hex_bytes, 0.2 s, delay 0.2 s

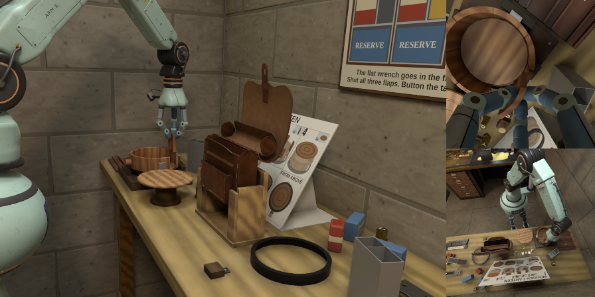R -151 243 1211, 1 100 -1, 87 0 50, 7, tips 0 -12 147, 9 5 146, -10 6 146. Base. Camera 377, 1 23 97, 100 -4 0

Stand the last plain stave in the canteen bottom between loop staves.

72085E807807804B67FFF800800800800800800800800800800800800
